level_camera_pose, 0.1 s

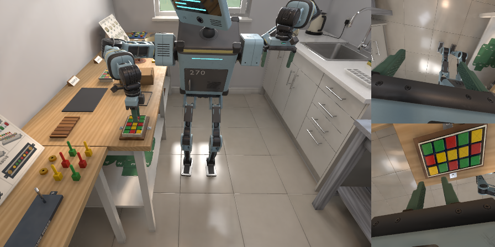R -222 557 789, -1 100 1, 1 -1 100, 34. L 433 375 974, 0 100 0, -100 0 6, 110. Base. Camera 675, 0 60 80, 100 -1 0
R445639447499600501501499600034 L608594493500600500400500506110 B500500500

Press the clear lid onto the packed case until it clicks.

R445638447499600501501499600034
